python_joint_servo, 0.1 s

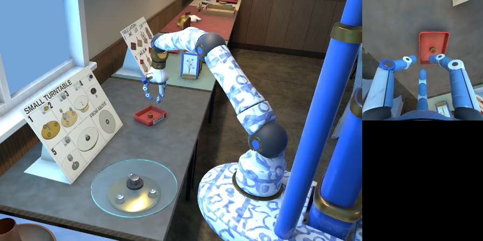R joints 23 49 -5 61 4 66 8, 614 -266 134, 7 -4 -100, 81 -58 8, 32, tips 0 -24 146, 21 12 147, -21 12 147. Torso joints 508. Base. Camera -69 815 770, 39 -77 -51, -87 -48 6
arm.servo_j([0.406, 0.861, -0.083, 1.058, 0.067, 1.149, 0.141])
arm.gripper.move(0.032)
arm.move_thumb(0.000, -0.024, 0.146)
arm.move_index(0.021, 0.012, 0.147)
arm.move_middle(-0.021, 0.012, 0.147)
torso.move(0.508)
base.move(0.000, 0.000, 0.000)

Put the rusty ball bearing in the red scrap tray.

arm.servo_j([0.400, 0.791, -0.085, 1.142, 0.065, 1.145, 0.140])
